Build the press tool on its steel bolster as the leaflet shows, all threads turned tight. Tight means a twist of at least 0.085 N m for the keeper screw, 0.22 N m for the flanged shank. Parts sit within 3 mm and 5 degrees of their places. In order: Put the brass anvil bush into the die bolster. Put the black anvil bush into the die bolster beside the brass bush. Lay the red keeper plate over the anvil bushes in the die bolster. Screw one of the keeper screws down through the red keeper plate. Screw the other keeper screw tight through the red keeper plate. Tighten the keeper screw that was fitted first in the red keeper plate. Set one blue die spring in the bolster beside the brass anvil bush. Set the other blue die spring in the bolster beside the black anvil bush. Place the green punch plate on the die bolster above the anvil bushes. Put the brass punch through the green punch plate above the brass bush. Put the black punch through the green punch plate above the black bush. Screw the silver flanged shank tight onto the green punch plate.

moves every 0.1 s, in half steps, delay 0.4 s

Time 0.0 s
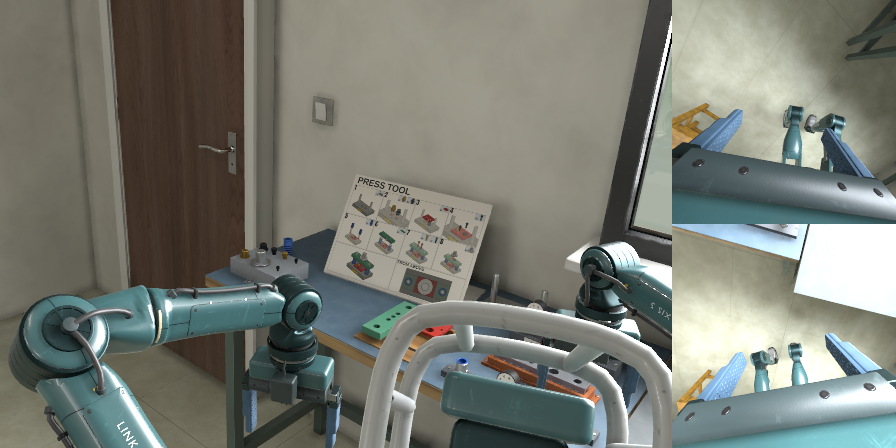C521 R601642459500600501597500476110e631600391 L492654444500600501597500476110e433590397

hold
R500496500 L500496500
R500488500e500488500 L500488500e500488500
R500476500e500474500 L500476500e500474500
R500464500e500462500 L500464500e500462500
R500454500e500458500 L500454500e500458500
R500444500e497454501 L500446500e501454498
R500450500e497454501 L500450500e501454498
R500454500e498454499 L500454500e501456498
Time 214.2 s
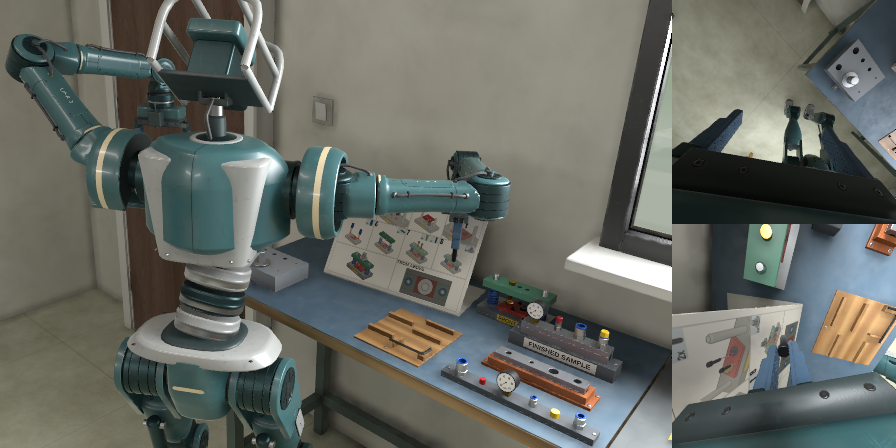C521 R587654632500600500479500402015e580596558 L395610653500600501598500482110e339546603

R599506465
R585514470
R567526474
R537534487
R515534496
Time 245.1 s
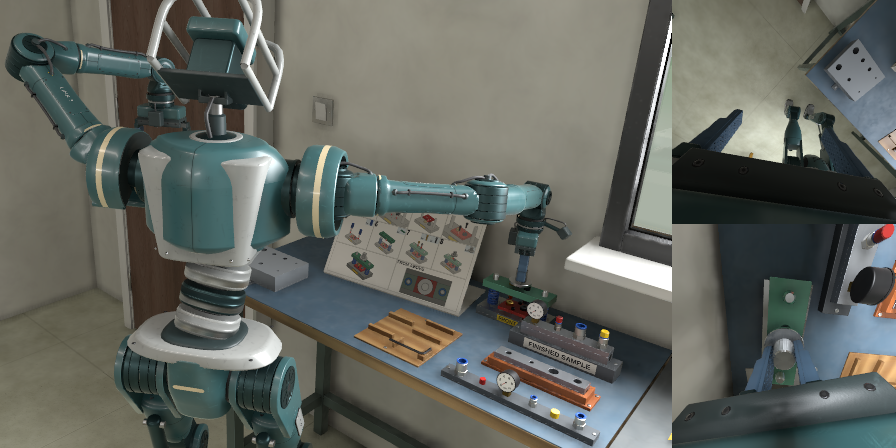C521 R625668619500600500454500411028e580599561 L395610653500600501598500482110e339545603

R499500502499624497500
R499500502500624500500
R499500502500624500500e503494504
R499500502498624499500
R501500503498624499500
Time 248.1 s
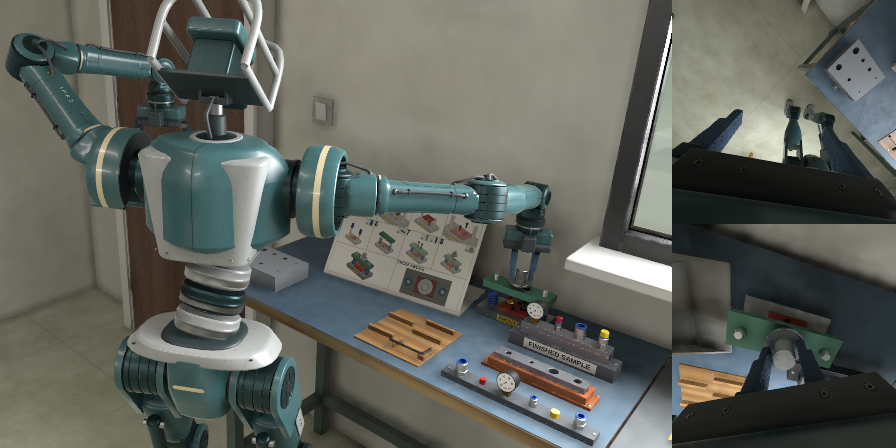C521 R625668620500600500599500490035e580599561 L395610653500600501598500482110e339545603

R498500499500376500500e503494499
R500500500502376501500
R500500500502378501500
R500500500500378500500
R500500500500376500500
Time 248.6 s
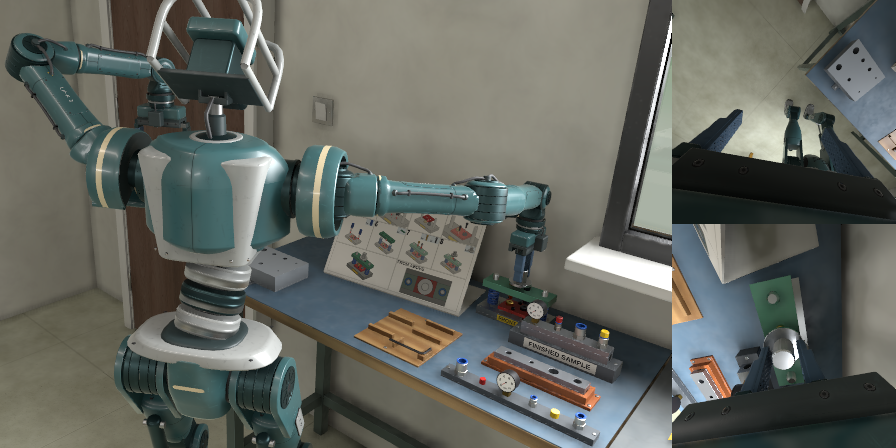C521 R625668620500600500554500584035e580600561 L395610653500600501598500482110e339545603

R500500500500376500500
R500500500500376500500
R500500500499376502500
R500500500499376502500
R500500500502376501500
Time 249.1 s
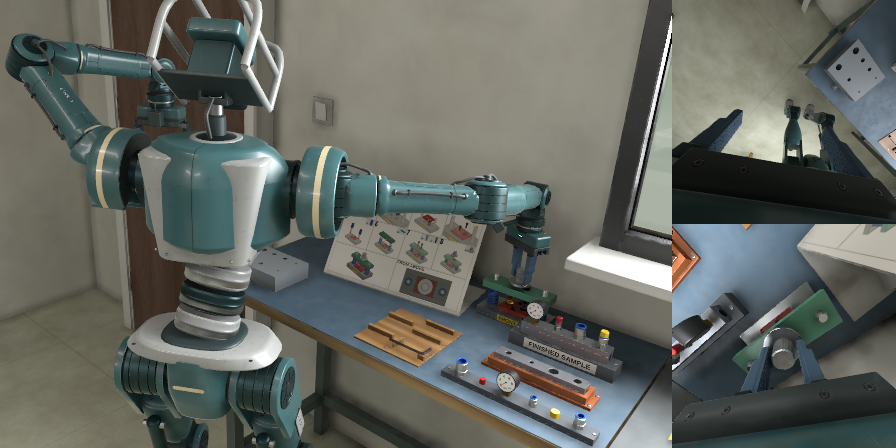C521 R625668620500600500448500585035e580599561 L395610653500600501598500482110e339545603

R500500500502376501500e501496498
R500500500500378500500
R499500502500378500500
R500502500499376502500
R501500498499376502500
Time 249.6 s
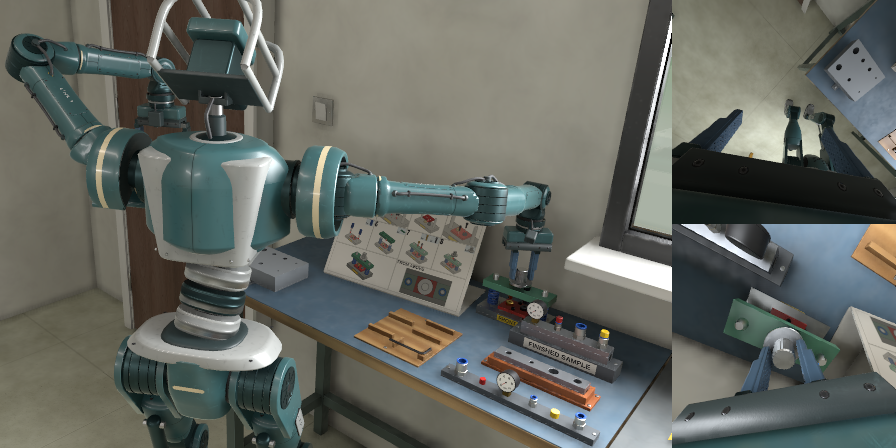C521 R625668620500600500400500491035e580600561 L395610653500600501598500482110e339545603

R500500500502376501500
R500500500502376501500
R500500500500376500500
R500500500500378500500e503494504
R500500500500386500500
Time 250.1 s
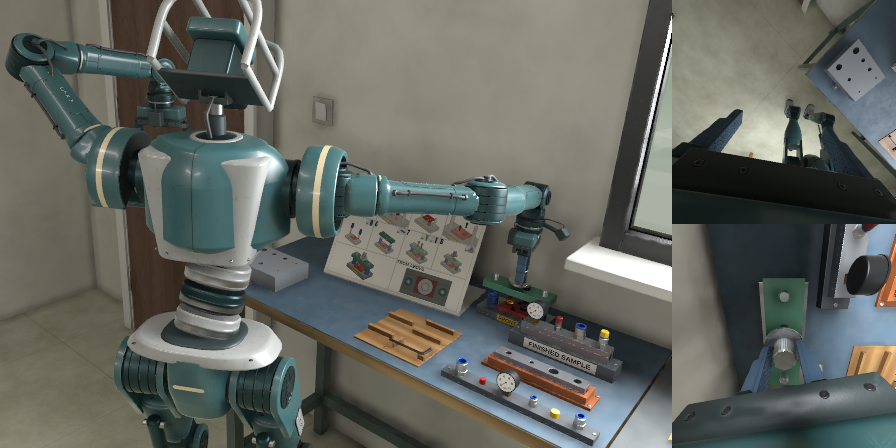C521 R625668620500600500464500407035e580600561 L395610653500600501598500482110e339545603

R500498500500426500500
R500500500500470500500
hold
hold
R500500500500502500493
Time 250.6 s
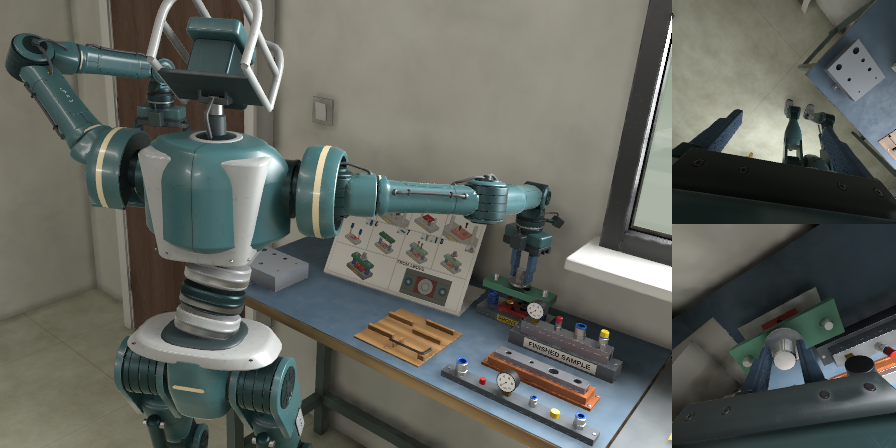C521 R625668620500600500564500423035e580599561 L395610653500600501598500482110e339545603

hold
R500500500500500500493
R500500500500500500493
hold
hold
R500500500500508500500
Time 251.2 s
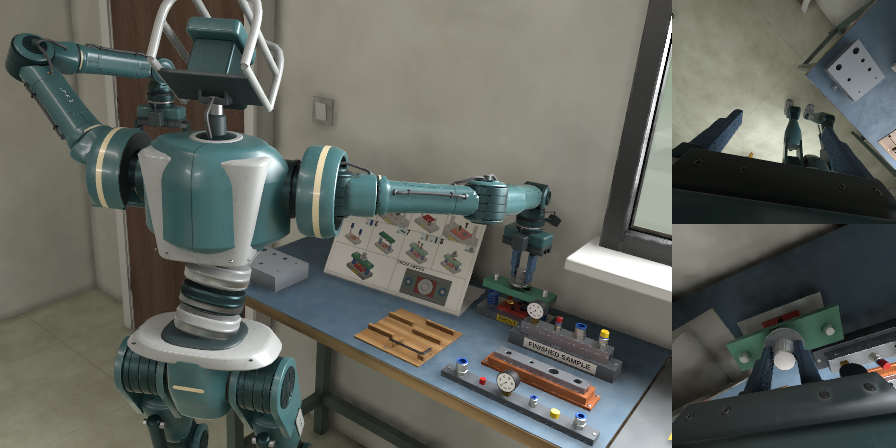C521 R625668620500600500568500426028e580599561 L395610653500600501598500482110e339545603

R500500500500548500500
R500500500500594500500
R500500500500618500500
R499500502500624500500
R499500502500624500500
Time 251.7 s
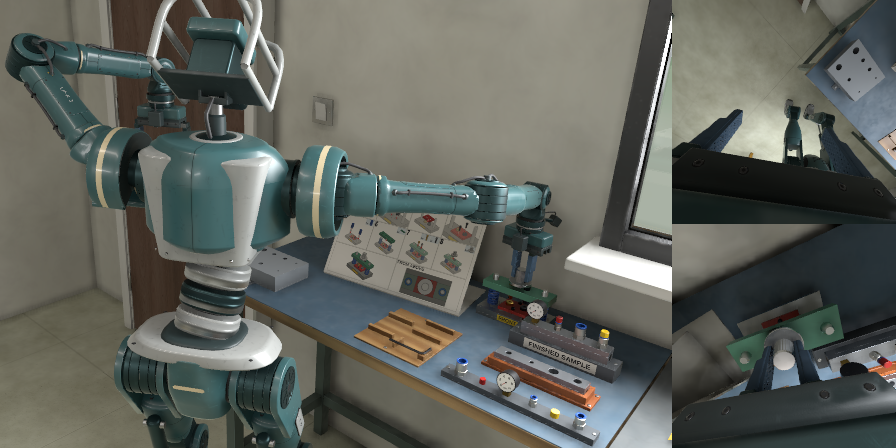C521 R625668620500600500564500423027e580599561 L395610653500600501598500482110e339545603

R499500502500624500500
R499500502498624499500
R499500502498624499500
R499500502498622499500e499496502
R499500502498622499500
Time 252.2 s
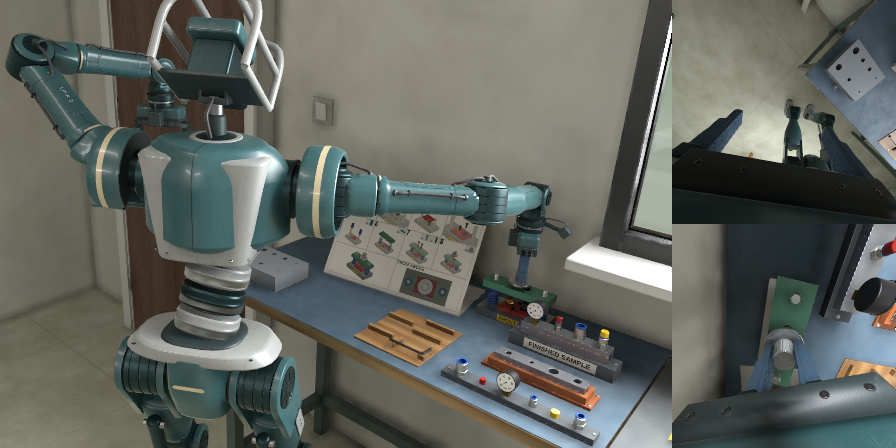C521 R625668619500600500464500407027e580600561 L395610653500600501598500482110e339545603

R499500502498624499500
R499500502499624497500
R499500502499624497500
R501500503500624500500
R501500503500624500500e501494503
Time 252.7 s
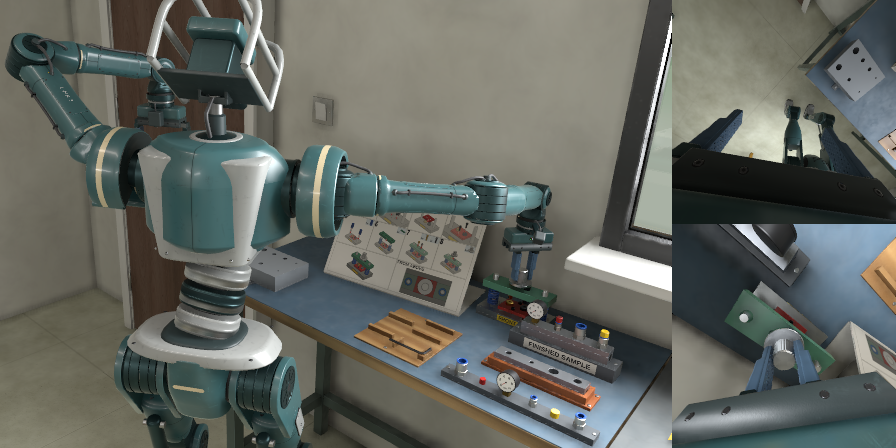C521 R625668619500600500400500492027e580600561 L395610653500600501598500482110e339545603

R501500503500624500500
R501500503500624500500
R502500501500624500500
R502500501500622500500
R502500501498622499500
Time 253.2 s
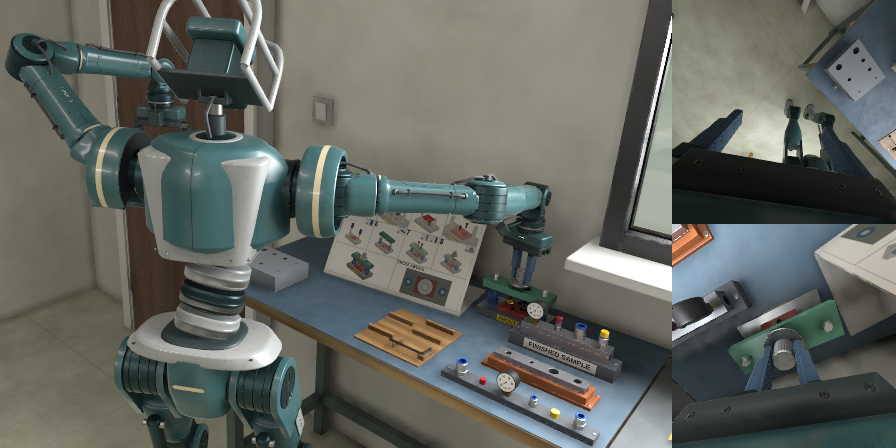C521 R625668619500600500449500586027e580599561 L395610653500600501598500482110e339545603

R502500501498624499500
R502500501498624499500
R500500500500624500500
R500500500500624500500
R500500500498624499500e501494503
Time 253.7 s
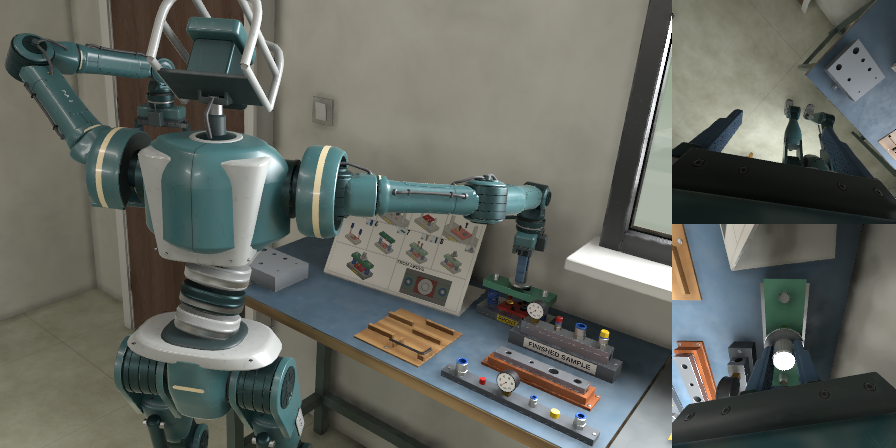C521 R625668620500600500554500584027e580599561 L395610653500600501598500482110e339545603

R500500500498616499500
R500500500500574500500
R500500500500530500500
hold
hold
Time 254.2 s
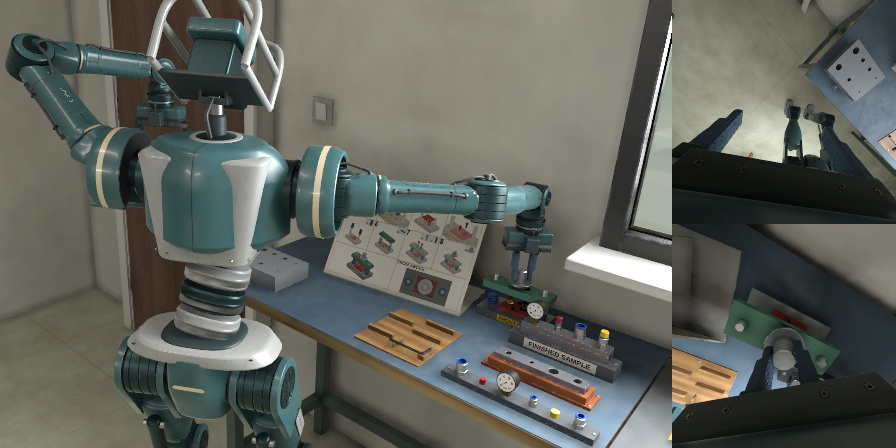C521 R625669620500600500599500488027e580599561 L395610653500600501598500482110e339545603

R500500500500500500510
R500500500500500500508
hold
hold
R500500500499490502500
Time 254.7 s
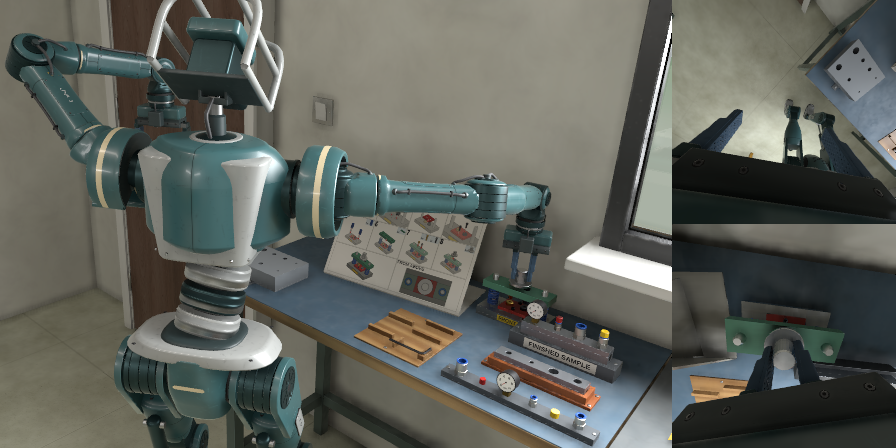C521 R625669620500600500594500466027e580599561 L395610653500600501598500482110e339545603

R500500500499450502500
R500500500500406500500
R500500500500384500500
R500500500500380500500
R500500500500378500500
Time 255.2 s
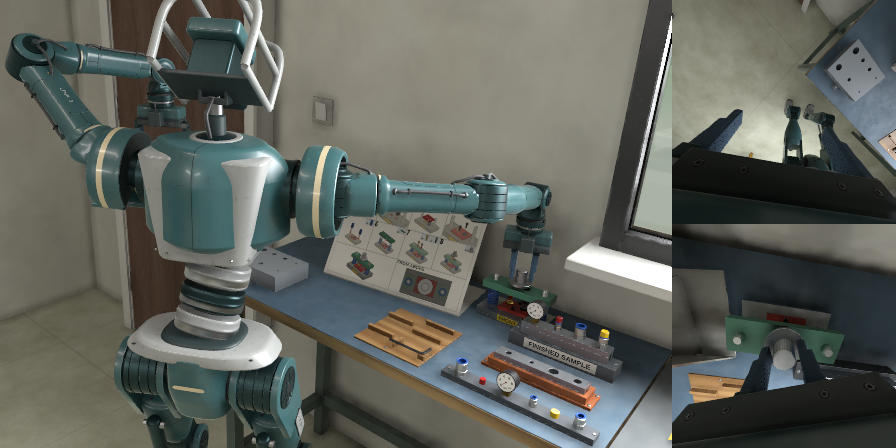C521 R625669620500600500596500472035e580599561 L395610653500600501598500482110e339545603

R501500498500378500500
R501500498500378500500
R500500500502378501500e501496498
R500500500501378503500
R500500500500378500500
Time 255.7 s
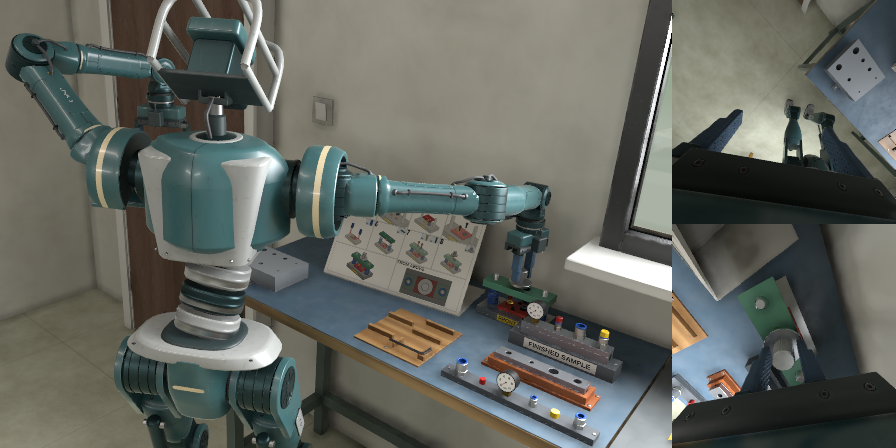C521 R625669620500600500572500569035e580600561 L395610653500600501598500482110e339545603

R500502500500378500500
R500500500500386500500
R500500500500426500500
hold
R500500500
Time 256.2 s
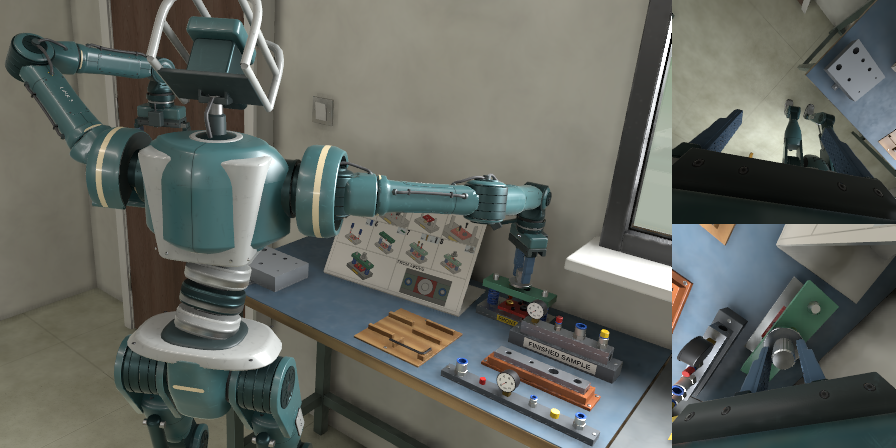C521 R625669620500600500471500596035e580599561 L395610653500600501598500482110e339545603

R500500500500500500500
hold
hold
R500500500500500500493
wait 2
R500500500500500500493
hold
